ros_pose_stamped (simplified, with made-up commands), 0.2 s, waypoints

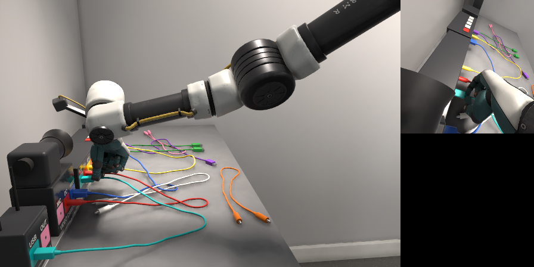R 343 -745 818, 30 -1 -96, -64 -75 -19, 0, tips 14 37 107, 19 52 108, 7 45 63, -10 43 56, -22 42 51. Base. Camera 576 -26 1132, -58 -77 -26, -80 60 0
pose: {position: {x: 0.3425, y: -0.7451, z: 0.8185}, orientation: {x: -0.923, y: 0.353, z: -0.142, w: 0.047}}
gripper: {position: 0.0000}
thumb: {thumb_x: 0.0140, thumb_y: 0.0375, thumb_z: 0.1066}
index: {index_x: 0.0190, index_y: 0.0518, index_z: 0.1082}
middle: {middle_x: 0.0067, middle_y: 0.0449, middle_z: 0.0631}
ring: {ring_x: -0.0103, ring_y: 0.0434, ring_z: 0.0561}
little: {little_x: -0.0220, little_y: 0.0417, little_z: 0.0508}
base: {forward: 0.0000, left: 0.0000, turn_left: 0.000}

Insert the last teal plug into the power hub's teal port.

pose: {position: {x: 0.3532, y: -0.7474, z: 0.8217}, orientation: {x: -0.923, y: 0.351, z: -0.148, w: 0.046}}
thumb: {thumb_x: 0.0197, thumb_y: 0.0522, thumb_z: 0.0978}
index: {index_x: 0.0224, index_y: 0.0375, index_z: 0.0981}
middle: {middle_x: 0.0066, middle_y: 0.0450, middle_z: 0.0634}
ring: {ring_x: -0.0105, ring_y: 0.0427, ring_z: 0.0568}
little: {little_x: -0.0213, little_y: 0.0409, little_z: 0.0516}
base: {forward: 0.0001, left: -0.0001, turn_left: 0.000}
